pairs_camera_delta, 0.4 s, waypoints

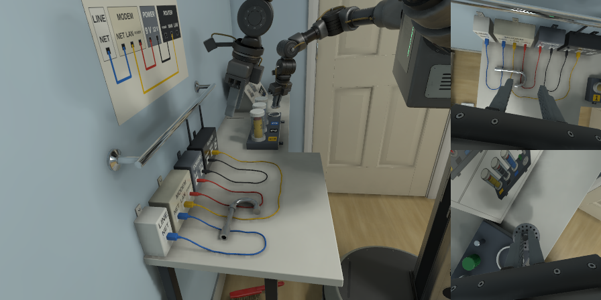R 261 -239 1418, -9 71 70, 85 -31 43, 10. L 19 -105 677, -21 82 53, 30 -46 83, 46. Camera 528, -10 -89 -45

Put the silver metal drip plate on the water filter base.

R: position x=-15 y=+24 z=-50 rotation rx=-1.6 ry=-11.1 rz=-6.0 grip=-10 | L: position x=+0 y=+0 z=+0
